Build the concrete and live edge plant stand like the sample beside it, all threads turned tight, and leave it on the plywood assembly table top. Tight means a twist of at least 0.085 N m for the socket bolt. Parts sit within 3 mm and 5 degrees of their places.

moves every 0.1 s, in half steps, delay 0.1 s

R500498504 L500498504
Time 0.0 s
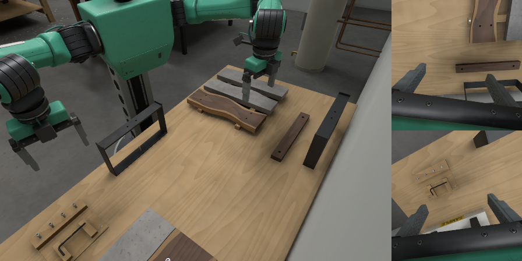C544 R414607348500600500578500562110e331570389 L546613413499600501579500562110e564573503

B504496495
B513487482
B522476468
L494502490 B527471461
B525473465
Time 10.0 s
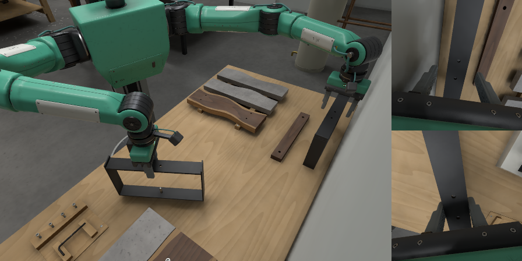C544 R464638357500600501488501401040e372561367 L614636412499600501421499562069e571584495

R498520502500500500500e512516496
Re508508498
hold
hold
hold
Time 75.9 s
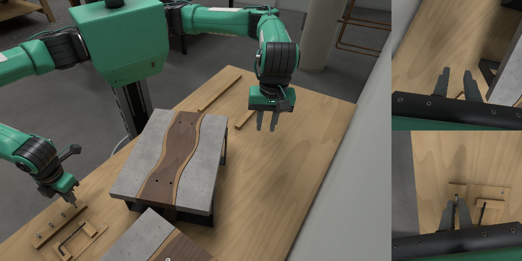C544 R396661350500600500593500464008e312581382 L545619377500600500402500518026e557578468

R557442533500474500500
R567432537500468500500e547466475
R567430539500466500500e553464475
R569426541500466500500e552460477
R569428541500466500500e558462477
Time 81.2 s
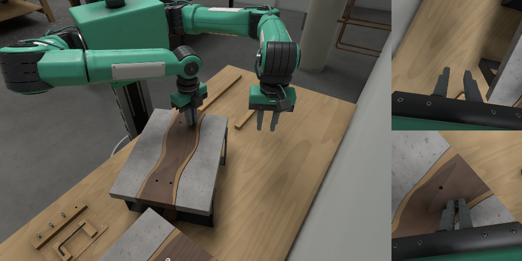C544 R491632402500600500574500568008e404559374 L545619377500600500402500518026e557578468

R498500502500616498500
R498500502500616498500e504474512
R498500502500614500500
R498500502500614500500
R498500502500614498500e506472514
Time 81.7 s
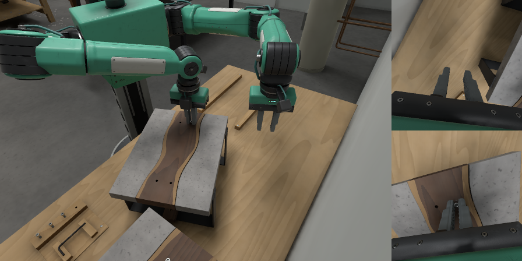C544 R491632402500600500592500460008e404552377 L545619377500600500402500518026e557578468

R498500502500614498500
R498500502500614498500
R498498502500614500500e510468522
R498498502500614500500
R498498502498614500500
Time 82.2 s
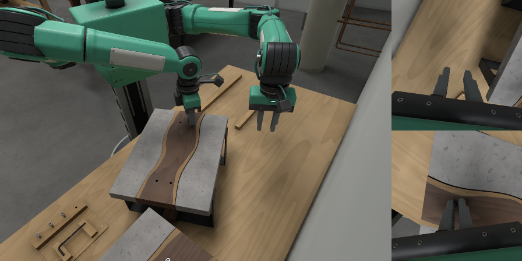C544 R491632402500600501512501401008e406544381 L545619377500600500402500518026e557578468

R498498502498614500500e513466528
R498498502500614500500
R500498502500616498500e517464534
R500498502500616500500
R500498502500614500500
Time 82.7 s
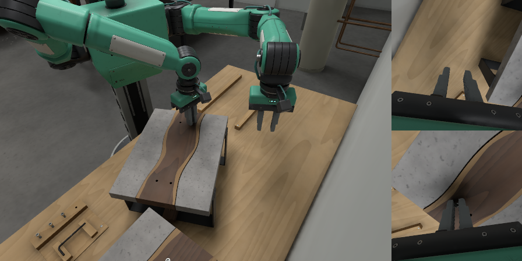C544 R491632402500600500420500440008e408534389 L545619377500600500402500518026e557578468

R500498502500614500500e521464544
R500498502500614498500e517472536
R500498502498616500500e510492512
R498498502500614500500e508498506
R500498504500606498500
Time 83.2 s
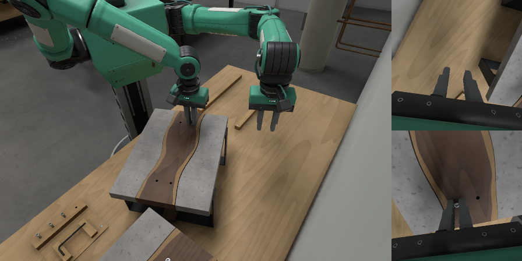C544 R491632402500600500408500539008e412526398 L545619377500600500402500518026e557578468

R500498504500568498500
R500498504500526500500
hold
hold
R500498504500498498512
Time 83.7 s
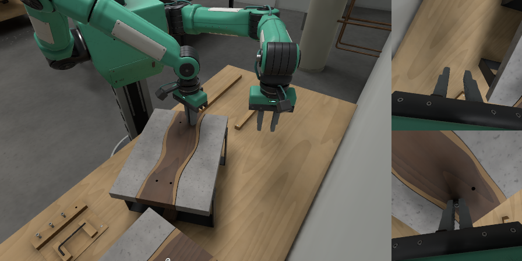C544 R491632402500600500431500573008e414523403 L545619377500600500402500518026e557578468

hold
R498498502
hold
R496496500500474500500
R498496500500430500500
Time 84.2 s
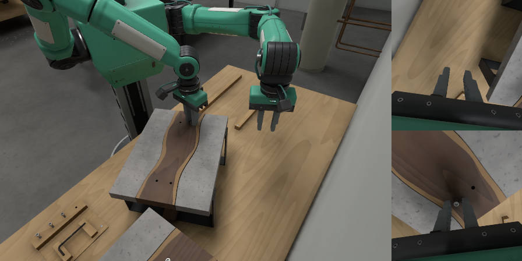C544 R491632402500600500430500571020e414523403 L546619377500600500402500518026e557578468

R498496500500398500500
R496496500500388500500
R496494500500386500500
R498494500498386500500
R496482500498408500500
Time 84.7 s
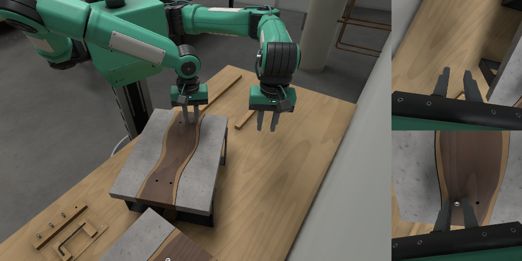C544 R491631402500600500401500487020e409531392 L545619377500600500402500518026e557578468

R490460498500450500500
R472454487500474500500
R449468473500474500500
R429486461500466500500
R423494454500464500500
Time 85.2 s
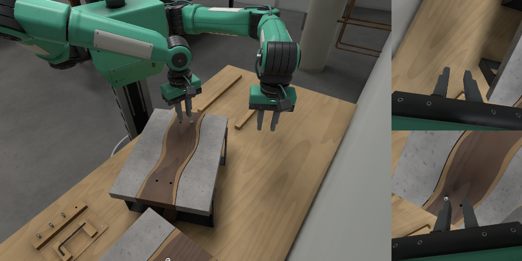C544 R484623398500600500416500445020e400533386 L546619377500600500402500518026e557578468

R423498456500462502500 L498498500
R423498458500462502500e425516474
R423498458500462502503e422516478
R423498456500462500500e420520480
R423500456500460500500e418526482
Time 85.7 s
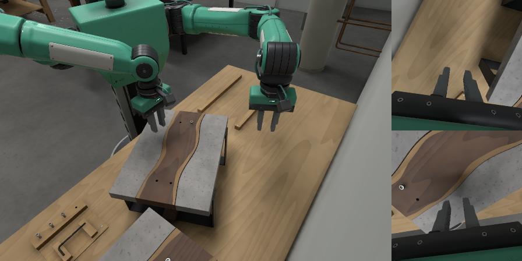C544 R464623386500600500440500420023e378536379 L546619377500600500402500518026e557578468

R423500456498462500500e422528486
R425502458498462502500e424528490
R427506458500462502500e428530493
R427512458500460502500e430532495
R429516461500462500500e432534497
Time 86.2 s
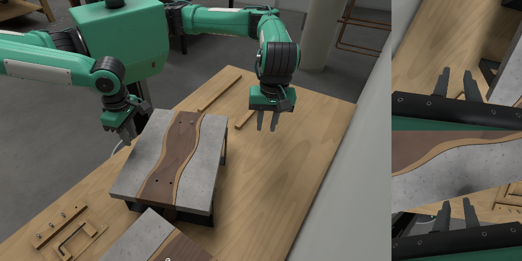C544 R445624374500600500472500404023e356543376 L545619377500600500402500518026e557578468

R429522463500462500500
R431526463500462500500
R433532461500462502500
R433536463500462502500
R435538465498462502500e444558501
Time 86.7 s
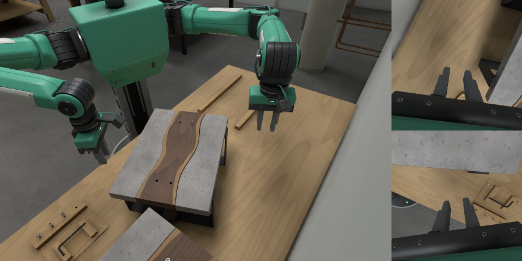C544 R426632364500600500507500400023e338553376 L545619377500600500402500518026e557578468

R435538465498462500500
R433540463500460500503
R435538463500460500500
R435540465500460502500
R435538463500462502500e456546515
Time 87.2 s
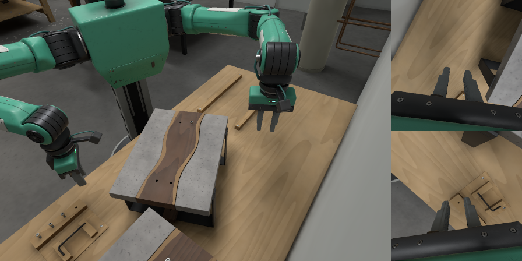C544 R409642353501600500542499409026e322567379 L545619377500600500402500518026e557578468

R435538465500462500500
R435538465500462500500
R441540467498464500500
R449548471498470500500
R462552479500478502500
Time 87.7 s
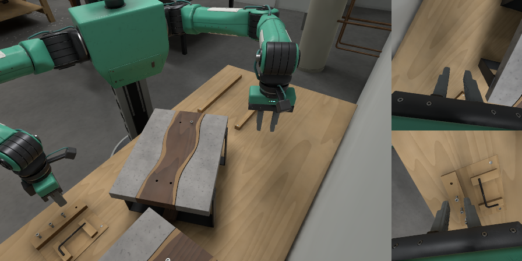C544 R394652344501600500567499426026e311577384 L545619377500600500402500518026e557578468

R482550492
R496536500
R500516502498500500500
hold
hold
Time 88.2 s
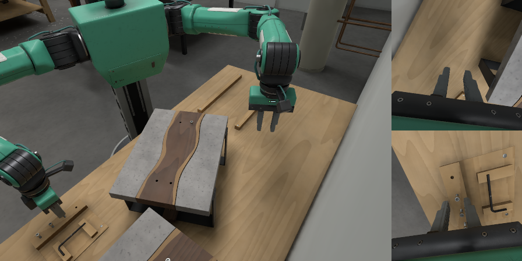C544 R389663341500600500574500433026e310581384 L545619377500600500402500518026e557578468

hold
hold
hold
R504496504
hold
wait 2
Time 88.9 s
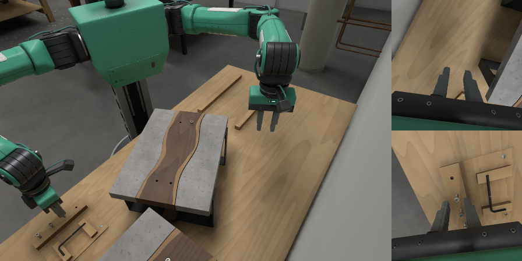C544 R389663341500600499574499433026e310581384 L545619377500600500402500518026e557578468

R502508502
R502520502502498498500
R502524502
R500518502
R500508502
hold
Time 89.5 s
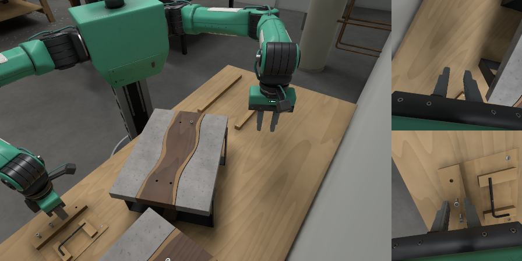C544 R389667341501600501575500434026e311582383 L545619377500600500402500518026e557578468

hold
R500498502500500500474
hold
hold
hold
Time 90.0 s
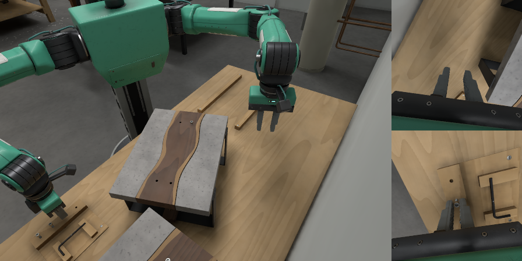C544 R389668341501600501575500434009e311582383 L545619377500600500402500518026e557578468

R502494502
R500482502
R500470502
R500466504
R500470504
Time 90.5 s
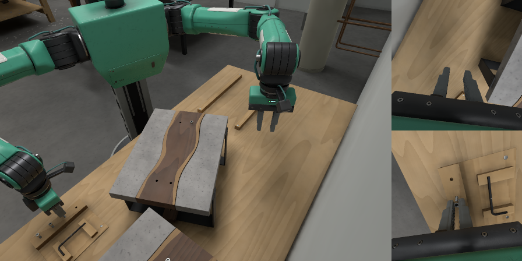C544 R389664341501600500575499434009e310582384 L545619377500600500402500518026e557578468

R500482502
hold
hold
hold
R514484512500492500500
R528470523500482500500
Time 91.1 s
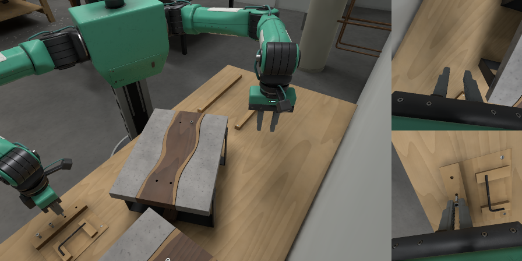C544 R389661341501600501575500434009e310581384 L545619377500600500402500518026e557578468

R543454531498474500500
R551444537500468500500
R557440541500464500500
R557438541500462500500e536468481
R557438541500462500500
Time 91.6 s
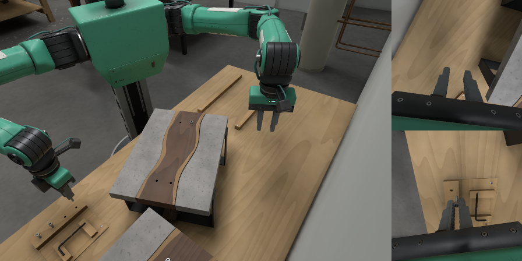C544 R400650349501600500589499454009e314577382 L545619377500600500402500518026e557578468

R559438543500462500500
R559440541500464500500
R559440541500464500500
R557438541500464500500e550462483
R557438541500462500500
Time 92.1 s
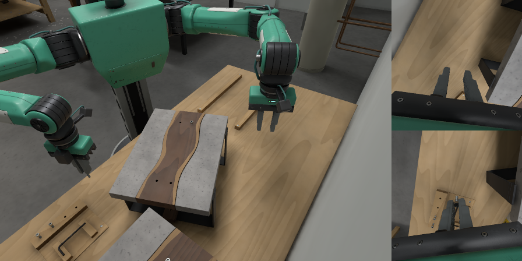C544 R415634359501600500599499486009e324569377 L545619377500600500402500518026e557578468

R559440543500462500500
R559446543500464500500
R561452543500464500500
R563460545500464500500e564470487
R565466547500462500500e570470489
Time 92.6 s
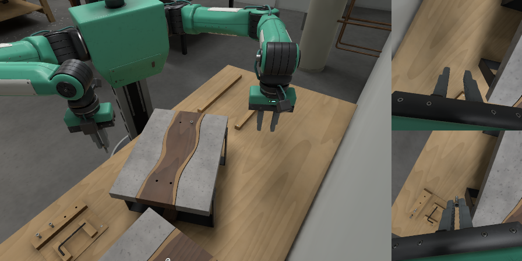C544 R431620370500600500598500520009e337560373 L545619377500600500402500518026e557578468

R567472549500462500500e572476489
R571482551500462500500e576484488
R573490552500464498500e580486490
R575494552500464498500e584486494
R573496552500464500500
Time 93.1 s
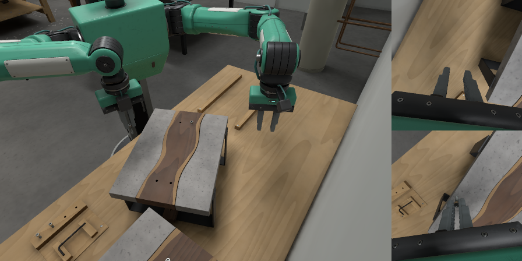C544 R449614383500600500585500552009e357553371 L545619377500600500402500518026e557578468

R575498554500462500500
R575498556500462500500
R575498556500462498500
R573500554500464498500e586500510
R567510547500468498500e580502512
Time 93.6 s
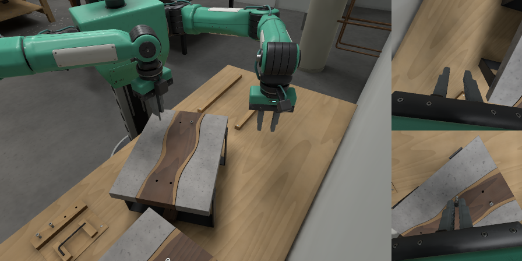C544 R469614396500600500563500578009e379552371 L546619377500600500402500518026e557578468

R557520541500472500500
R533532525500482500500
R512538510
R500526502500498498500
hold
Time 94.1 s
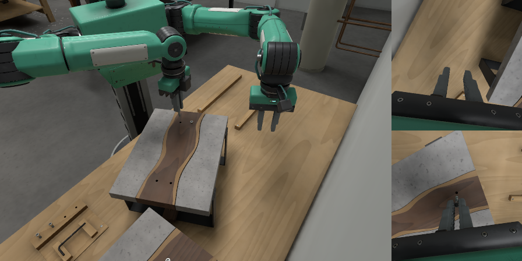C544 R481620405500600500545500589009e394554373 L546619377500600500402500518026e557578468

hold
hold
hold
hold
R496500500
hold
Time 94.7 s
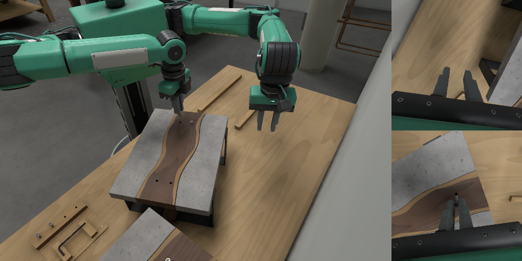C544 R481621405501600500545499589009e394555372 L546619377500600500402500518026e557578468

R496500500
hold
hold
hold
R498508502
R500518502
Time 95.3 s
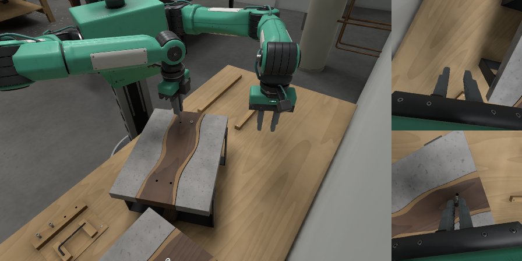C544 R481622404501600500545499589009e394555372 L546619377500600500402500518026e557578468

R500522500
R500518500
R498510502
hold
R498500502
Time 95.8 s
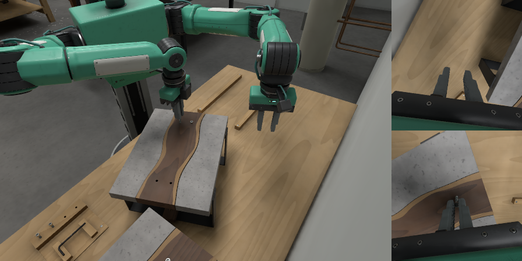C544 R481626404501600500545499589009e394558371 L546619377500600500402500518026e557578468

hold
hold
hold
R498512502500498500500
R498524502
R498526502
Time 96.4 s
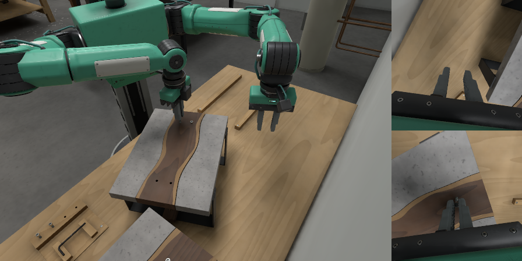C544 R481628404501600500544499590009e395558371 L546619377500600500402500518026e557578468

R500518500500508500500
R500508502500546500500e506492504
R500500500500588500500e504478508
R500500500500610500500
R500500500500614500500
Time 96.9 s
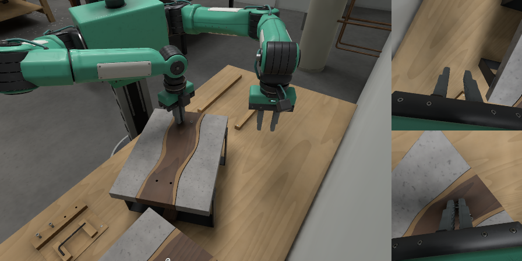C544 R481632404500600501577500564008e396558372 L545619377500600500402500518026e557578468

R500500500498616500500e504472512
R498500500498614498500
R498500500498616498500e504468514
R498500500500614500500
R498500500500616500500e508468518
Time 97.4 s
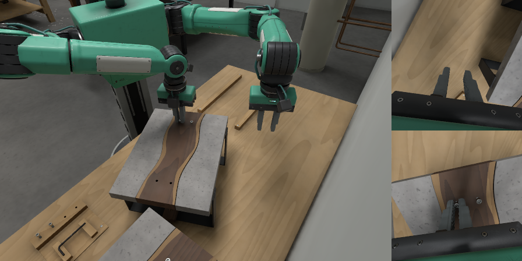C544 R481632404500600500594500465008e396550375 L546619377500600500402500518026e557578468

R498500500500616500500
R498500500500614500500
R496498502500614500500e510464522
R496498502500614500500
R496498502500614500500
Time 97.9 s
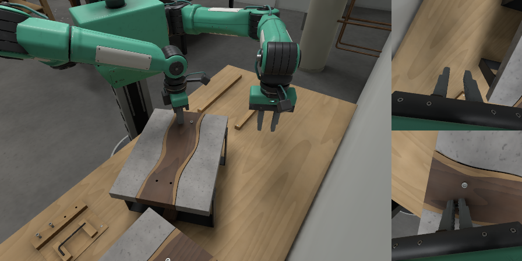C544 R481632404501600501517501401008e398541380 L546619377500600500402500518026e557578468

R496498502500616500500e515462532
R496498504500614502500
R496498504500614502500
R498498504500614500500e521462540
R498498506500614500500
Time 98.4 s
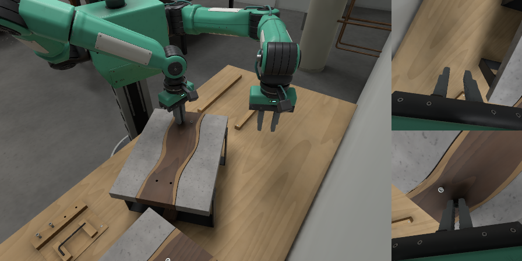C544 R481632404500600500423501436008e401531388 L546619377500600500402500518026e557578468

R498498506500614500500
R498498506502616500500e517478528
R498498506502614500500e512492512
R498498506502614500500e508498506
R500498506502608500500e506502502
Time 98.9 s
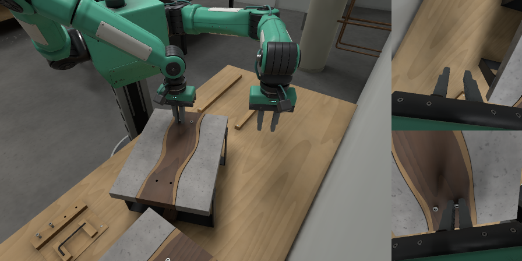C544 R481632404500600500406500534008e405522398 L545619377500600500402500518026e557578468

R500498506502568500500
R500498506500526500500
hold
hold
R500498506502498498512
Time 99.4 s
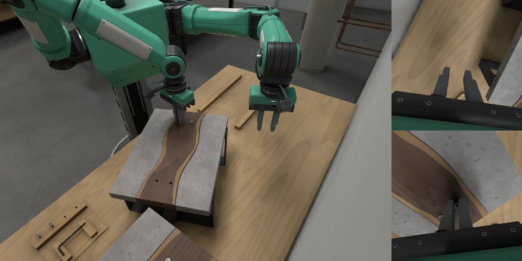C544 R481632404500600500428500569008e406521400 L545619377500600500402500518026e557578468

hold
hold
R500498500500500500500
R498494500
R496474500500498500500
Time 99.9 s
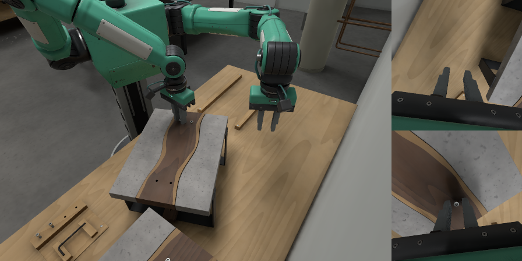C544 R481632404500600500427500569020e406521400 L546619377500600500402500518026e557578468

R488452496500494500500
R466452479500484500500
R445468465500470500500e431508461
R433486455500462500500e417532438
R429496451500460500500e415542436
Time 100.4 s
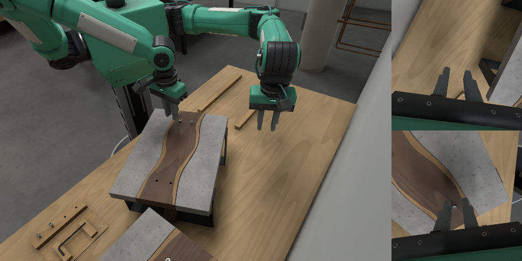C544 R474623399500600500418500557020e395519397 L546619377500600500402500518026e557578468

R431500451500462500500e419542446
R431498453500462502500e417550448
R431498455500462502500e419550454
R431500453498460500503e421540468
R431500453498460500500e422538476
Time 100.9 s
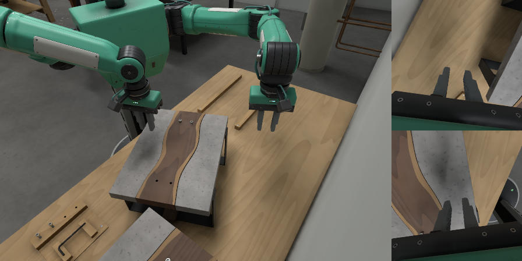C544 R456623386500600501403500524021e372531383 L545619377500600500402500518026e557578468

R431500455500462502500e421554472
R431500453500462500500e420556476
R433504453500462500500
R433508455500460500500
R437512459500460502500e438548493
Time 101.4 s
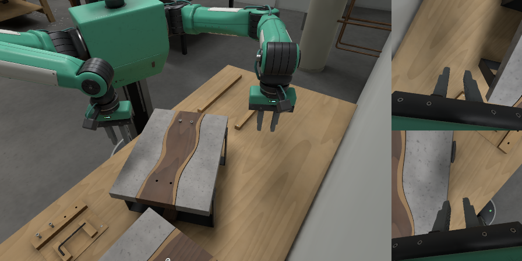C544 R438624373500600501401501488023e350542378 L545619377500600500402500518026e557578468

R437516459498462502500
R437522457498462500500
R437528457500460500500e442556499
R439532459500460500500e448562499
R441534459500462500500
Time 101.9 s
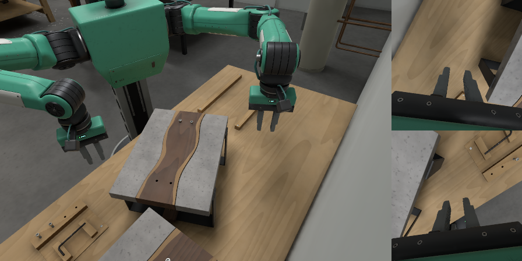C544 R422630361500600501411501454023e332555377 L545619377500600500402500518026e557578468

R441536459498462500500
R441536461498462500500
R441536461500462502500
R441536459500460502500
R441536461500460500503e466540511
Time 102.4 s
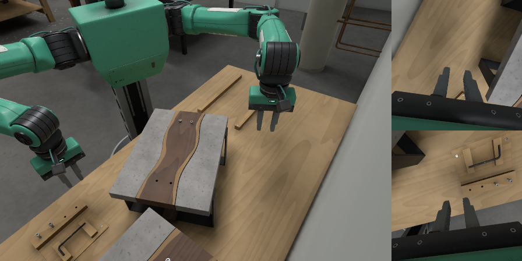C544 R406640350500600500433500426023e320567380 L545619377500600500402500518026e557578468

R441536461500460500500e468542511
R441536461500462500500e474532511
R441536461498462500500
R443536461498462500500
R449542465500464500500
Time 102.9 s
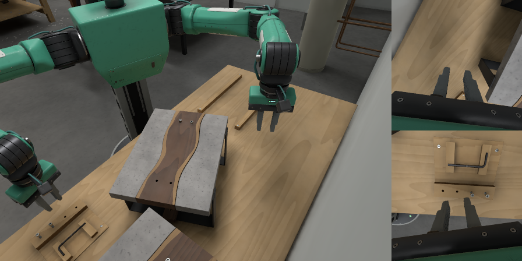C544 R390650339501600500463500407026e311576384 L545619377500600500402500518026e557578468

R459548471500472500500
R474550483500484500500
R490546494498492500500
R500526502
hold
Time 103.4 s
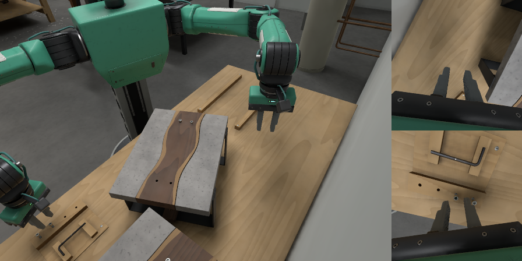C544 R383663333501600500480500402026e309581385 L545619377500600500402500518026e557578468

hold
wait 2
R502496502
R504496504
hold
hold
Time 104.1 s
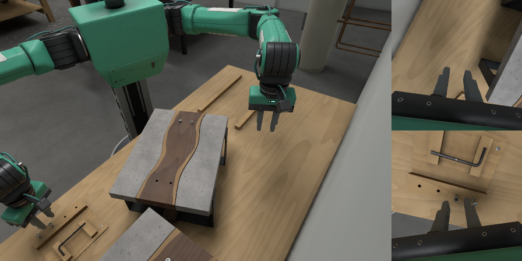C544 R383663333501600500480500402026e309581385 L545619377500600500402500518026e557578468

hold
R500508502
R500520502
R500522502502500502500
R500518500
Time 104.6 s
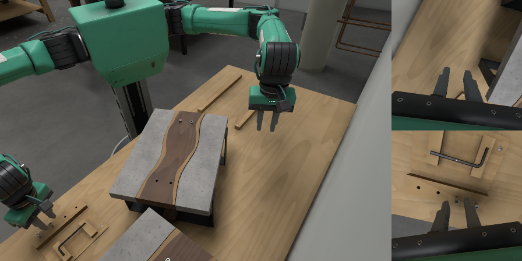C544 R383666334501600500480500402026e309582384 L545619377500600500402500518026e557578468

R500508500
hold
hold
R502498504498500500474
hold
hold
